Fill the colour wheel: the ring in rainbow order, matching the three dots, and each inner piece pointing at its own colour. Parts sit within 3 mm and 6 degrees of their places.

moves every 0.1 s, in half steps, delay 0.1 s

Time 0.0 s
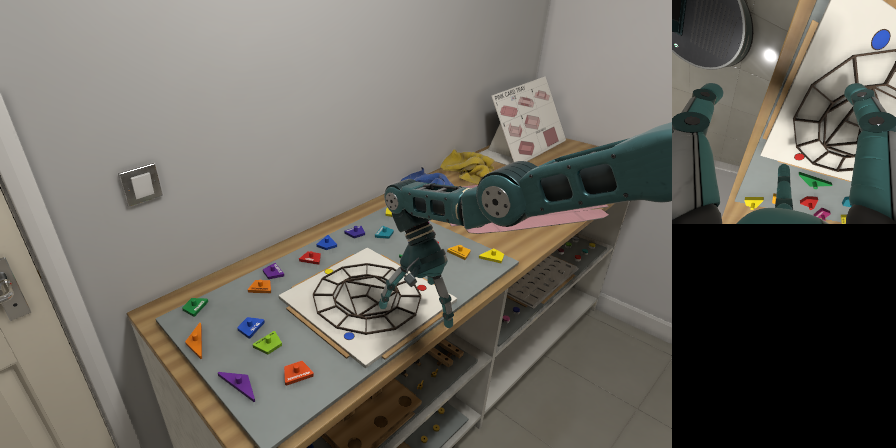C531 R542670452500600500444500583148t500416653i573542653m427542653e569587418

hold
Rt500506500i495497500m505497500
R500498500t500512500i490494500m510494500
Rt500511500i490494500m510494500
Rt500509500i491495500m509495500
Rt500506500i491495500m509495500
Rt500505500i491495500m509495500
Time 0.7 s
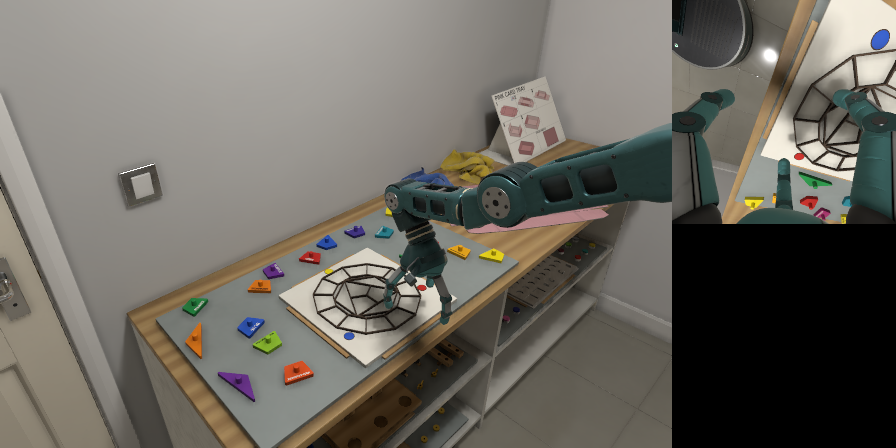C531 R542670452500600500444500583120t500431653i559534653m441534653e569588418

Rt500505500i491495500m509495500
Rt500507500i491495500m509495500
Rt500508500i491495500m509495500
Rt500508500i490494500m510494500
Rt500508500i490494500m510494500 B504500499
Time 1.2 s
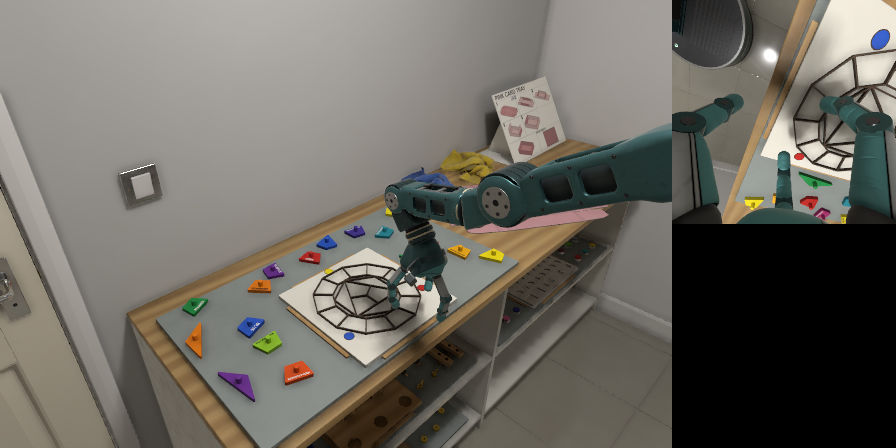C531 R542670452500600500444500583092t500441653i545526653m455526653e569588418

Rt500508500i490494500m510494500 B515500496
Rt500508500i489494500m511494500 B529500491
Rt500509500i489494500m511494500 B542499487
Rt500512500i489494500m511494500 B552499483
Rt500512500i489493500m511493500 B560499482
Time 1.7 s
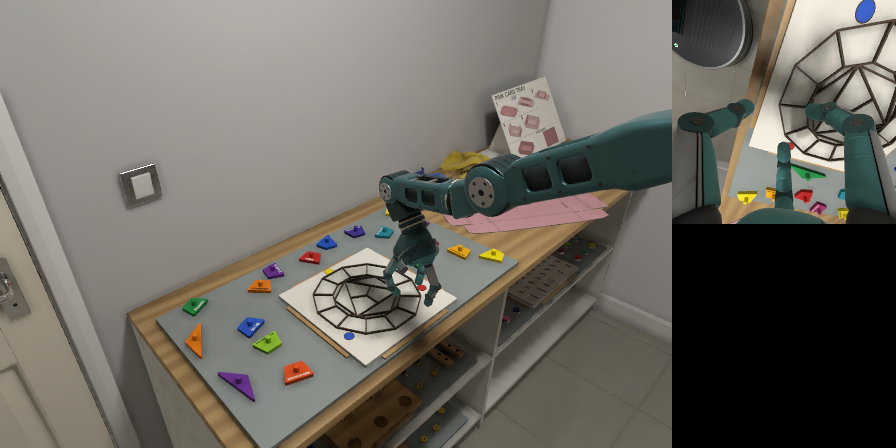C531 R537670468500600500447500585058t500455653i529517653m471517653e563588433

Rt500513499i489493499m511493499 B565499482
Rt500513499i494497499m506497499 B565499481
Rt500513500i495497500m505497500 B563499481
Rt500512500i497498500m503498500 B557499482
Rt500502499i494497498m506497498 B548499485
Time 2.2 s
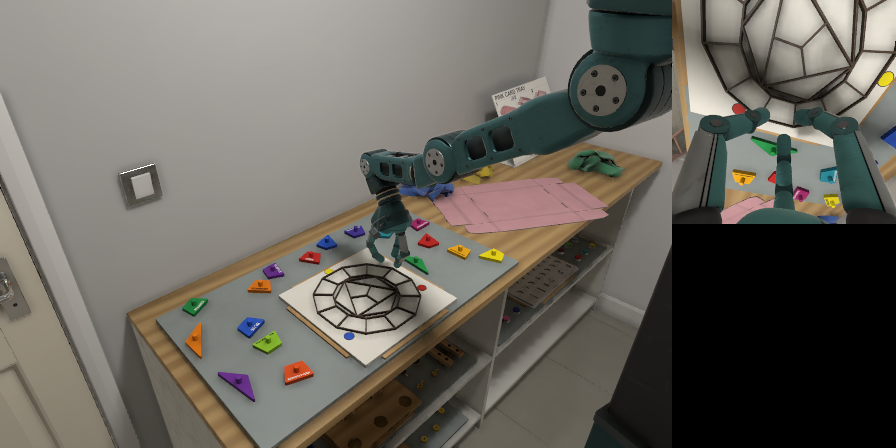C531 R529670499500600500452500588031t500474653i519511653m481511653e554588459

Rt500501500i499499500m501499500 B537499489
R502496496t500501500i499499500m501499500 B524500494
Rt500511497i490494495m510494495
Rt500518492i479488488m521488488
Rt500499501i502501501m498501501
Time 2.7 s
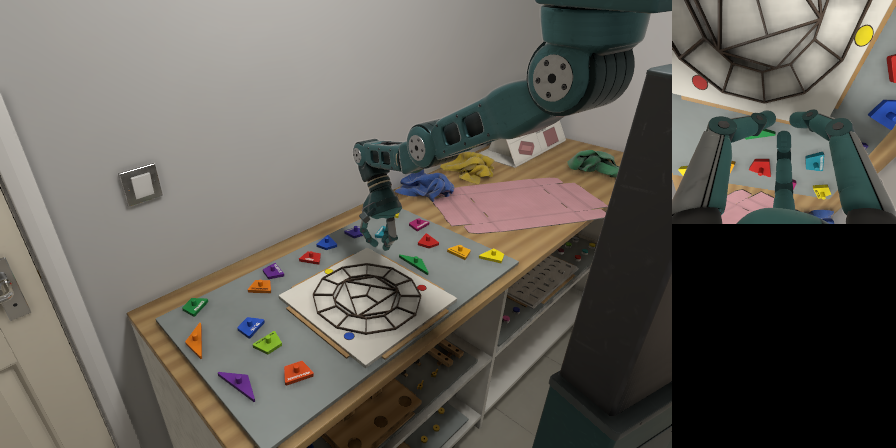C531 R526670514500600499455501589012t500483650i511507650m489507650e548587476

Rt500494504i510506505m490506505
hold
Ri505503502m495503502
hold
hold
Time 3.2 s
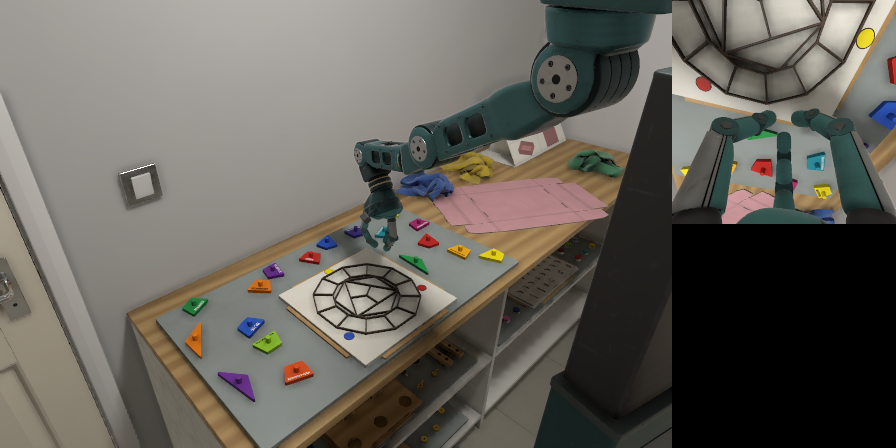C531 R526670513500600500455500589022t500480653i517510652m483510652e549587475

hold
R508506505504506502500
R517518514508516503500
R538528528514534501500
R557532535516550501500
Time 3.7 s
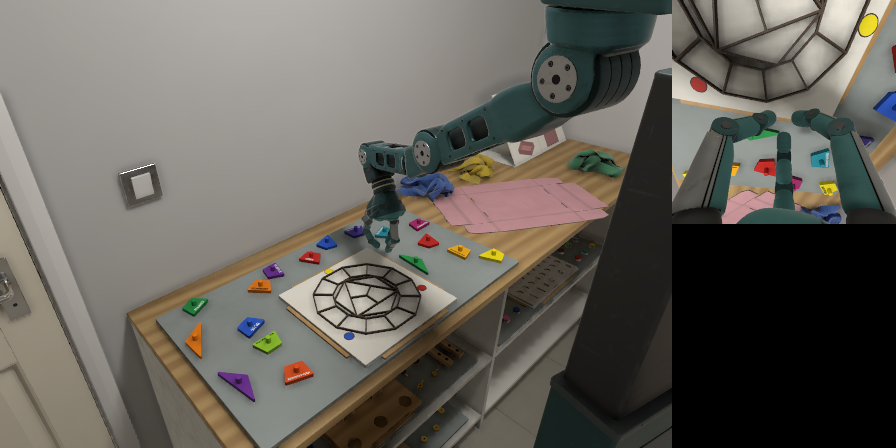C531 R530673515499600505466495594023t500480653i517510652m483510652e553592474

R581528535510560499500
R600518531504566496500
R610508526498566496500
R613504520494566497500
R613500514492564497500
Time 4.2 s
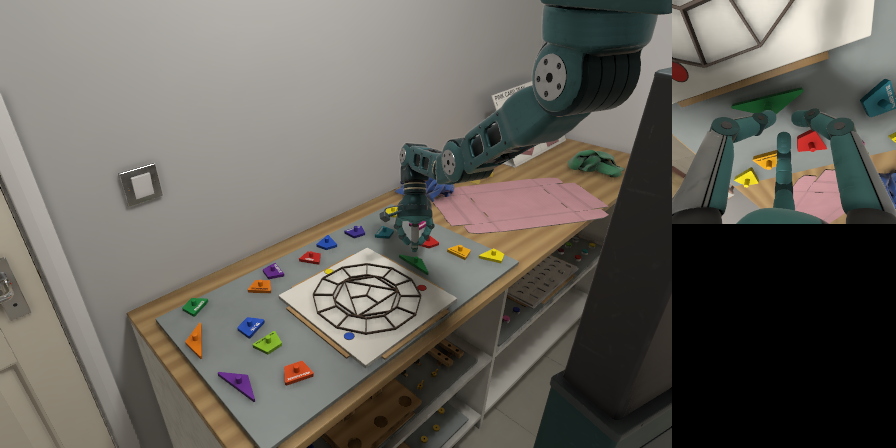C531 R555677523506600507522492597023t500480653i517510652m483510652e570596476

R614498510494562499500
R616498507498562500500
R616500503500560500500
R617500497502560500500
R615498494506558501500
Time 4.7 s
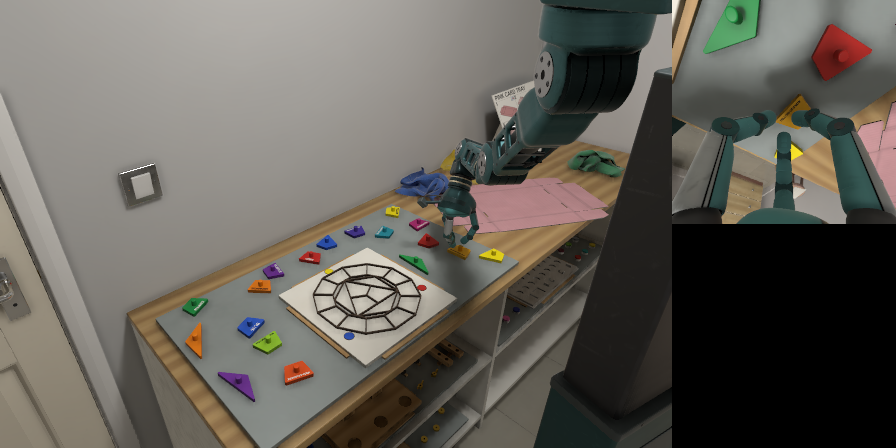C531 R585677525507600500570494571023t500480653i517510652m483510652e589600474

R603500489506552501500
R589502488506544501500
R567506490506532499500
R545508492506522499500
R520506496504510498500
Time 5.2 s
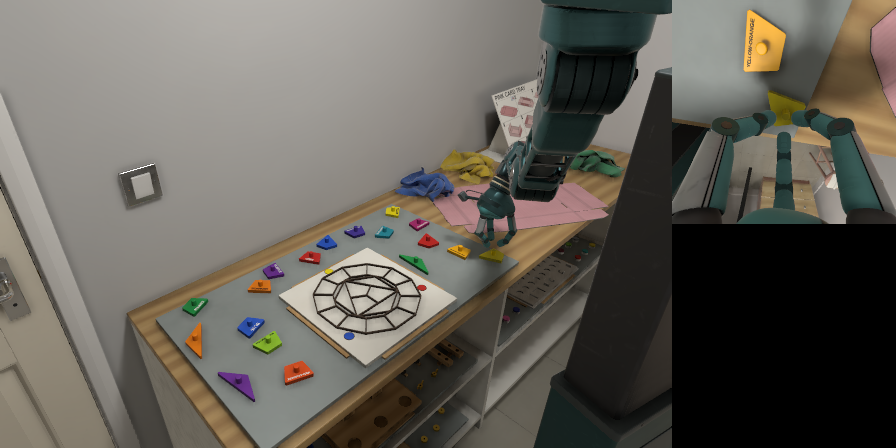C531 R606678523507600503591492542023t500480653i517510652m483510652e599605467

hold
hold
hold
R498516502t500504499i498499500m502499500
R498530502t500506499i496498500m504498500
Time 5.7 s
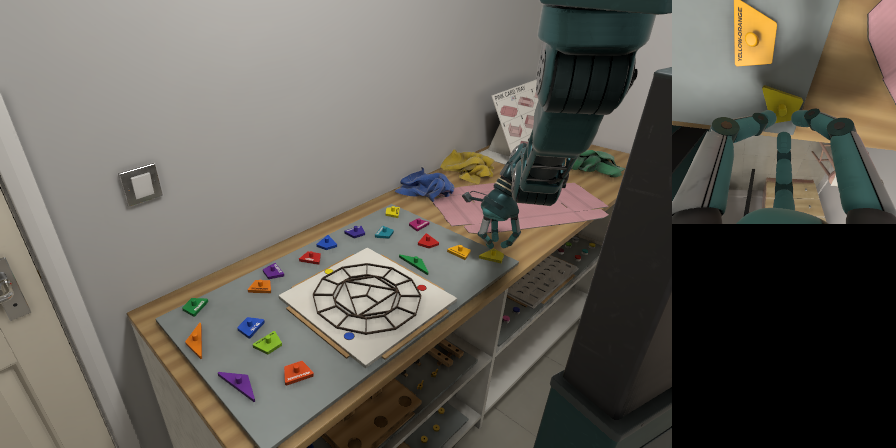C531 R606679523508600504591491540022t500481653i517510652m483510652e600606466

R498534502t500506500
R498528502t500504500i496498500m504498500
R498518502t500504500i496498500m504498500
R500508500t500505500i496498500m504498500
Rt500499500i500500499m502499500
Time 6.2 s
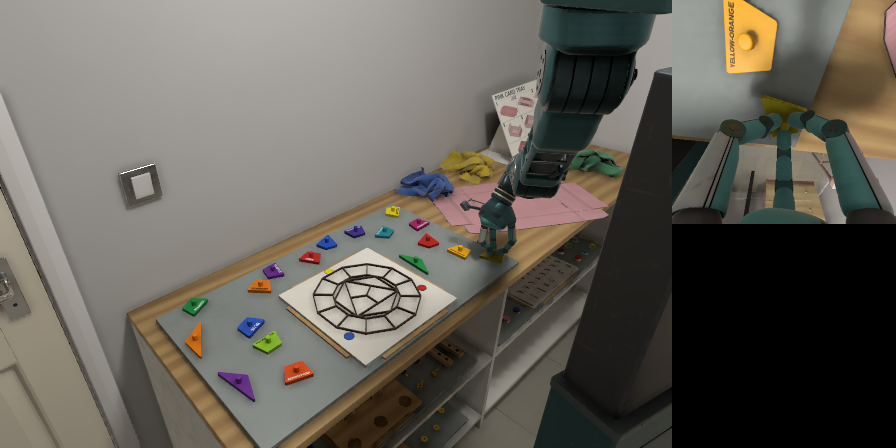C531 R606685523508600504591491541010t500488653i512507653m488507653e600603469

Rt500504497i494496496m506496496
Rt500509494i487493492m512493492
R500502500t500513493i483490490m516491490
hold
R500498500
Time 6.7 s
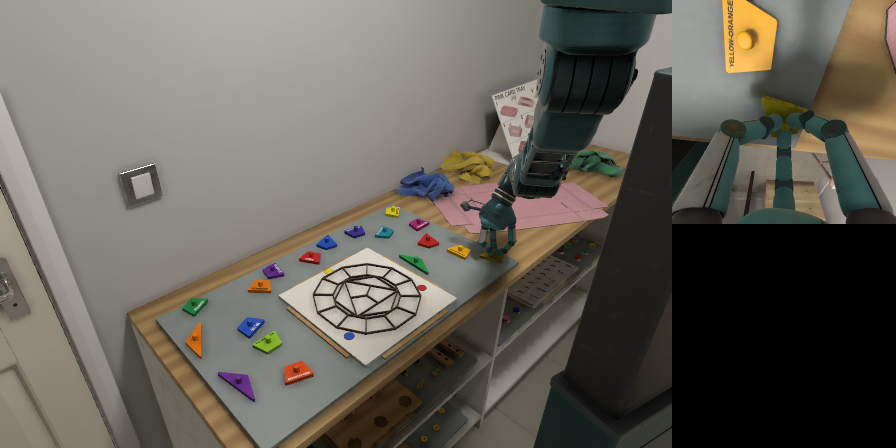C531 R606686523508600504591491541007t500489651i511506652m490506652e600603469

R500490500i485491491
R498482500
R494470497500502500500
R484462495498506498500
R457458486498512498500
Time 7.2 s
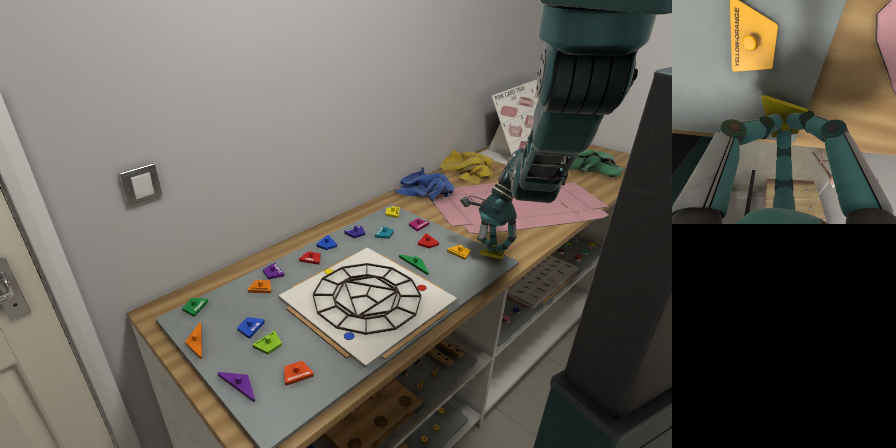C531 R605680523508600503592491539007t500489651i511506652m490506652e599606466

R428460475498518500500
R401472465500524502500
R387482460500530502500
R377492457500532502500
R375494457500532502500
